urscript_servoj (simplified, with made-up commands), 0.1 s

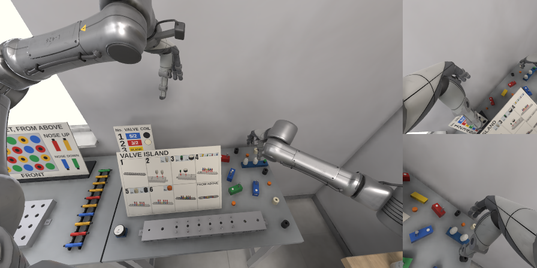R joints 48 42 -61 100 34 -62 52, 696 -136 175, -1 0 -100, 95 30 -1, 84, tips 11 2 134, 26 101 136, 6 103 135, -10 44 72. L joints 78 66 -46 133 73 -99 79, 570 185 539, 0 0 -100, -100 0 0, 104, tips 9 10 133, 25 -112 135, 6 -113 135, -11 -113 131. Torso joints 914. Base. Head 11 43. Camera 138 16 768, 71 13 -69, 18 -98 0
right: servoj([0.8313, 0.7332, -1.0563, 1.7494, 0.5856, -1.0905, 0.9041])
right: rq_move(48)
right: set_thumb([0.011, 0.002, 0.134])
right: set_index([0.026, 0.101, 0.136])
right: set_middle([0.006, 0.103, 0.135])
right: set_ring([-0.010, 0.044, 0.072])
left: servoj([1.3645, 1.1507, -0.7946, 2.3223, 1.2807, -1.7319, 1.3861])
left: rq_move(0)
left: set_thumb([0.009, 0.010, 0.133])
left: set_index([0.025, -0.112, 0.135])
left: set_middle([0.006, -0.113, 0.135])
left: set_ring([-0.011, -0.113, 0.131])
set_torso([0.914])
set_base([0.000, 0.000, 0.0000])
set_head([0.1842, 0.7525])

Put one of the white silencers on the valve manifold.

right: servoj([0.8278, 0.7142, -1.0622, 1.7134, 0.5748, -1.0705, 0.8970])
right: rq_move(88)
right: set_thumb([0.013, 0.011, 0.134])
right: set_index([0.026, 0.091, 0.136])
right: set_middle([0.006, 0.092, 0.135])
